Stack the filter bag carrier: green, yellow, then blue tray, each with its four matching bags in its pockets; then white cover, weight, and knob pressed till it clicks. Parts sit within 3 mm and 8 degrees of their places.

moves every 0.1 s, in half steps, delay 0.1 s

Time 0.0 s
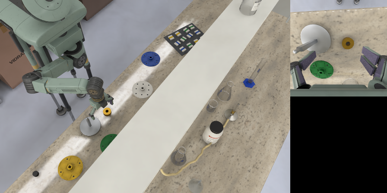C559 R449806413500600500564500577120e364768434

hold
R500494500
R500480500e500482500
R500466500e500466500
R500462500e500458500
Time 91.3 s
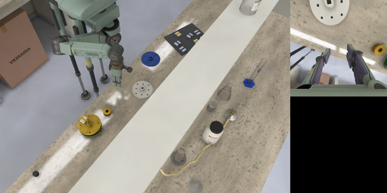C559 R472805467500600499478499403048e389765496

R578500589502476500500e549492456
R578500589502476500500e560500444
R581500592502476500500e571492444
R579500591502476500500e579494442
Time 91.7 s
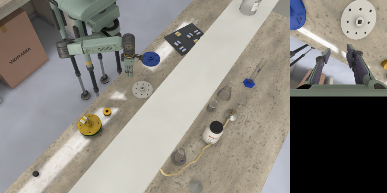C559 R488805485499600499494499400048e399763488

R579500591502476500500e592496440
R579500591502476498500e600486450
R576500589502478498500e608486457
R576500589502478498500e621490461
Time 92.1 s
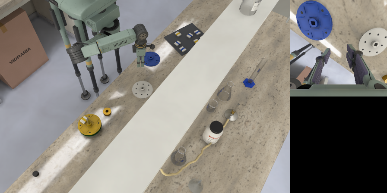C559 R506805506500600499513499401048e422759475

R580502590502476500500e637500461
R580502588502476500500e647506470
R579500591502476500500e655516478
R579498591502478498500e648506498
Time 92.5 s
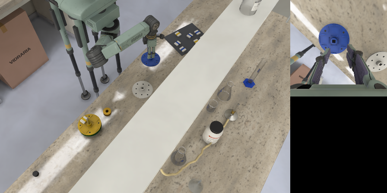C559 R519805522499600499527499404048e444759470

R579500591502478498500e647506513
R579500591502476498500e643508525
R576500589502476500500e632502538
R579500591502476500500e624496550
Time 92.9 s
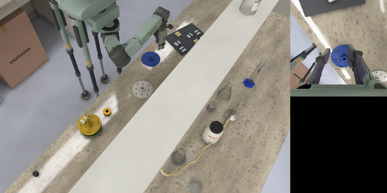C559 R535805540499600500542500409048e474760472

R578500587500478498500e622514552
R578502589500478498500e620520561
R578506589502480498500e605512569
R576506589502484498500e588500575
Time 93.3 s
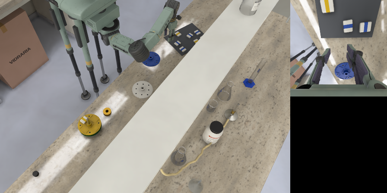C559 R551806559499600499556500417048e500762483

R576510587502488498500
R573516582500490498500
R561524566
R544526549
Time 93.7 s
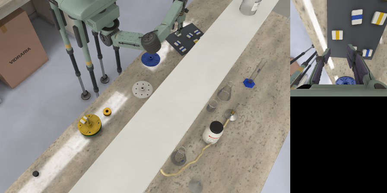C559 R566808576499600499563500423048e518762499

R528524527502500498500
R514518511
R506512501
R500508500
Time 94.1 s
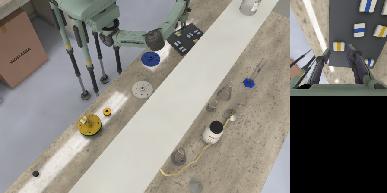C559 R571813582499600499563500423048e523764506

hold
hold
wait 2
R502514498
R504530497
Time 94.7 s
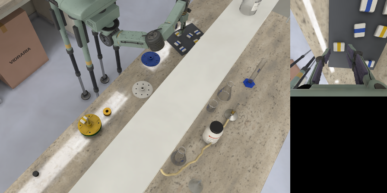C559 R570813582500600500563500423048e523764506

R504538497
R502534500
R500524500
R500514500500500500485
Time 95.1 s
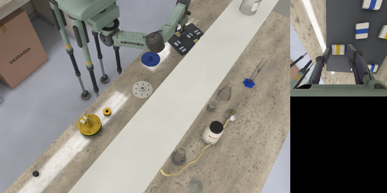C559 R571820581500600500563500423048e524767505

R500508500
hold
hold
hold
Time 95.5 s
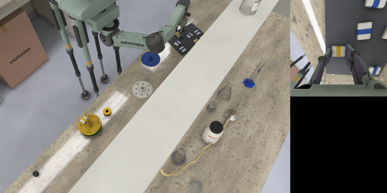C559 R571822581500600500563500423039e524768505

hold
hold
hold
hold
R500486500
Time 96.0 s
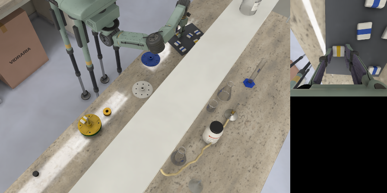C559 R571822581500600500563500423035e524768505

R498468498
R495452493
R489444486
R480448471500498500500
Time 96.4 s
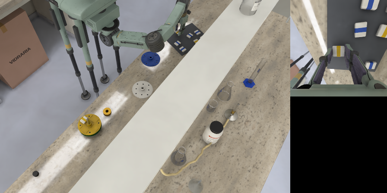C559 R570815580500600500563500423035e523766505

R468452459
R457462443
R448470431500498500500
R437478418e433506427
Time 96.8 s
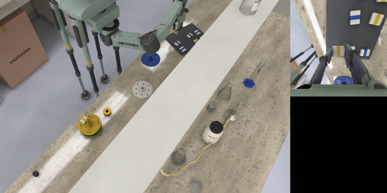C559 R563806571500600500564500423035e516761498

R432486411500496502500
R429494406500496502500
R429498406500496502500
R427500406498496502500
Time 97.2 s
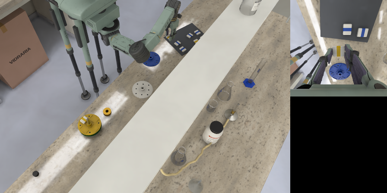C559 R549803553501600500566500425035e501763483

R429500406498496502500
R427500404498496502500e382510447
R427500404500494502500e374506457
R427500406e364496469
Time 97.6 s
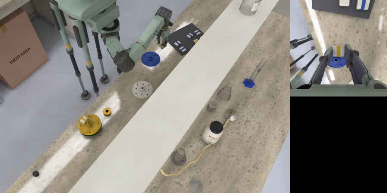C559 R535803534501600500568500427035e480768470

R427502406500496502500e365508477
R427502404498496502500e360502490
R427500404498494502500e360500504
R429500404e362498514
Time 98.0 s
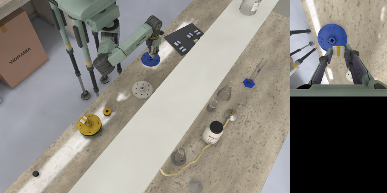C559 R520803515500600500570500429035e452769465

R427500404500496500500e367498528
R429500404500494500500e375496536
R427500404e386498542
R429500408498496502500e399492548
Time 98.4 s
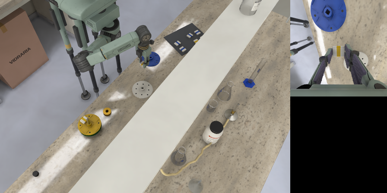C559 R505803495501600501573500432035e425769470

R429500404498496502500e411500546
R429500408498494500500e424496547
R429500406e435500543
R429500406498496500500e444488547
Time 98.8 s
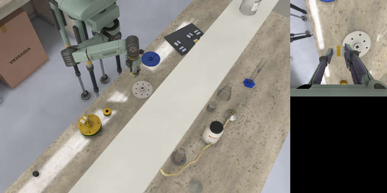C559 R490803476501600501575500434035e406769479

R429500406498496502500e458496537
R429500406498496502500e466494533
R429500406498496500500e473494528
R429500406498494500500e479498520
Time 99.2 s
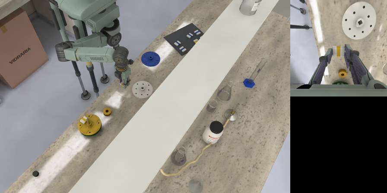C559 R476803457500600501577500436035e396768487

R429500404e487510507
R431500407498496500500e496512499
R429502404500496500500e499490506
R429502406498496500500e507484503
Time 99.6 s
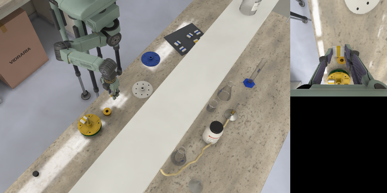C559 R461803437501600501579500439035e393769490

R429500404498496500500
R433504405
R433506407498498502500
R445510423
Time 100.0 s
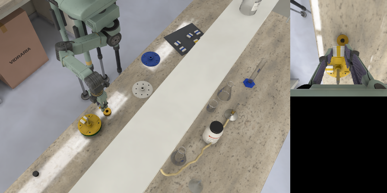C559 R446804418501600501580500440035e395769488

R458510439
R476512460
R490510478
R498508490
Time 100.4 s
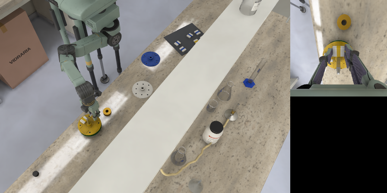C559 R438806407500600501580501441035e399771484

hold
R502502498
hold
hold
hold
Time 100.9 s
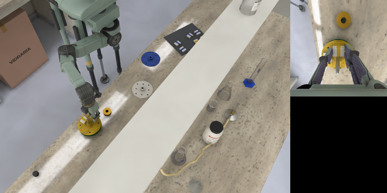C559 R438807406500600500580500441035e399771483

R498516502
R496530503
R496534501
R500526500
R500518500
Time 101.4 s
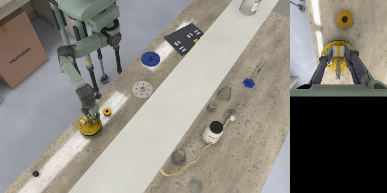C559 R437811406500600500580500441035e397773484

R500512500500500500513
hold
hold
hold
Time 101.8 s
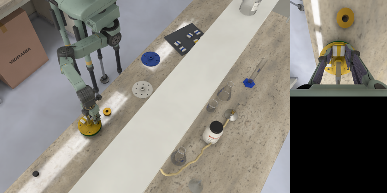C559 R437814406500600500580500441041e397775484

hold
hold
R502488502
R505476507
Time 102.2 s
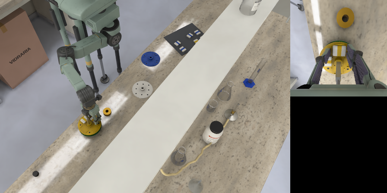C559 R437814406500600500580500441048e397775484

R521470523
R539472541
R560476560
R577478573
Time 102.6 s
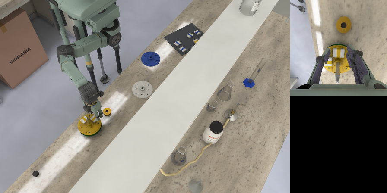C559 R441809411500600500580500441048e396772485

R585484579500502498500
R585492579
R587498581502504498500
R589500581502504500500e514478497
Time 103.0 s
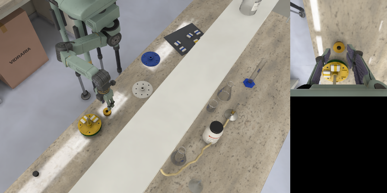C559 R457805426500600499580499440048e395769488

R591498580502504500500
R586498579502504500500
R589500581502504498500
R591500582502504498500e536494475
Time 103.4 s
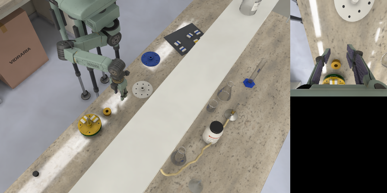C559 R475805443500600499578500438048e399765487

R586500579502504500500e544506465
R586502577502504500500e550498466
R589500581
R589498581500504498500
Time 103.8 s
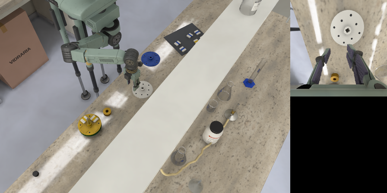C559 R493805459500600500576500435048e407763481

R589500581500504498500e572498464
R588500579502504498500e580502462
R588500579502504500500e588508461
R586500579502504500500e596504467
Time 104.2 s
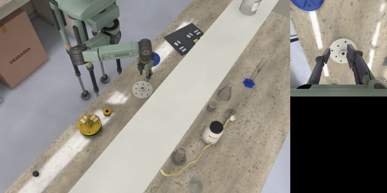C559 R511805476500600499575500433048e422761474

R587500581500504498500e601500475
R586500579500504498500e608506479
R586500579500504500500e610502487
R588502579502504500500e610494499
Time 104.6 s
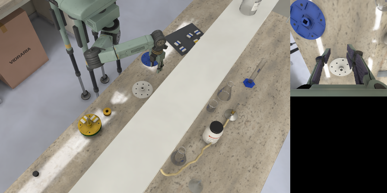C559 R529805492500600499572499431048e443761469

R586500579502504498500e613504503
R589498581502504498500e616506510
R586500579500504498500e610496522
R586500579500504498500e606490533
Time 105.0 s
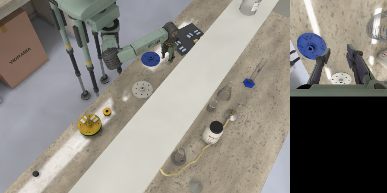C559 R547805509500600500570500429048e467761470

R587500581500504498500e614512533
R588500579500504498500e611518540
R589502581500504500500
R586500577500504498500
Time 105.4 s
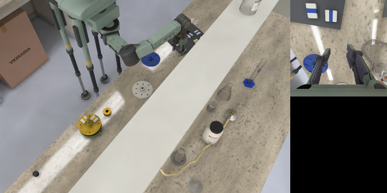C559 R565805525500600500568500427048e491762477

R586498579502504498500
R588500579502504498500
R588500579500504498500
R589500581500504498500
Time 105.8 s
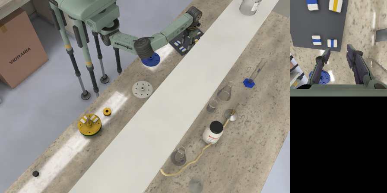C559 R582805541499600500566501425048e510762491

R588502579
R588506577500502498500
R586510575499502496500
R581516572
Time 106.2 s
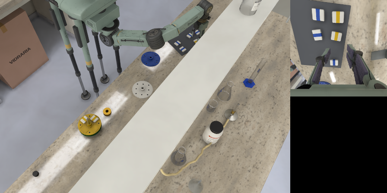C559 R600806558499600500564501423048e526764511

R568524558
R553528543
R533526522
R516518507
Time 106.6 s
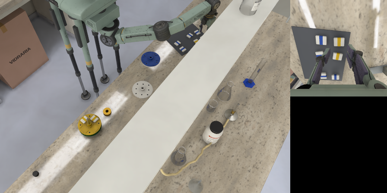C559 R614810571499600500564500423048e536768531

R506510501
R502506500
hold
hold
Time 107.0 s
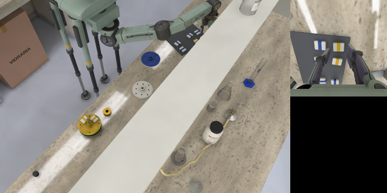C559 R616813572500600500564500423048e537770533

hold
hold
hold
R500516500500502502500
R500530500
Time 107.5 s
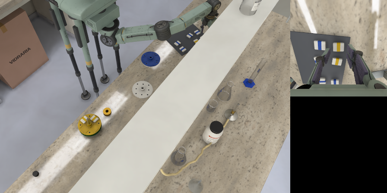C559 R616813572501600500564499423048e536770532

R500540500
R500534500
R500524500
R500514500500500500485
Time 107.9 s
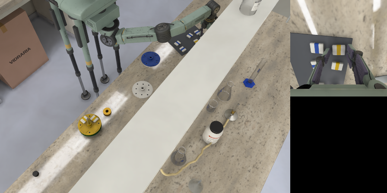C559 R616820572500600500563500423048e537773531

R500508498
hold
hold
R500502500
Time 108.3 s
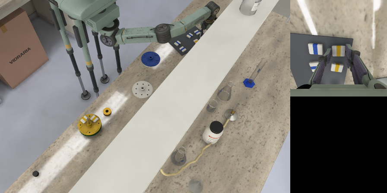C559 R616822572500600500563500423038e537774530

hold
hold
R500486500
R500470500
R497448496
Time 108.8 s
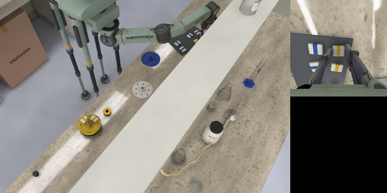C559 R616821572500600500563500423035e537774530

R490438492
R482436483
R474442472
R466452460
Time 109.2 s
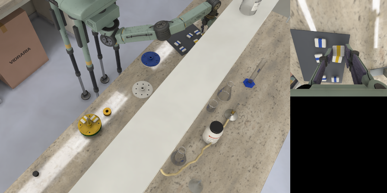C559 R614809570500600500563500423035e535768531

R456458451500498500500
R446466441
R436474433
R428482424500498502500
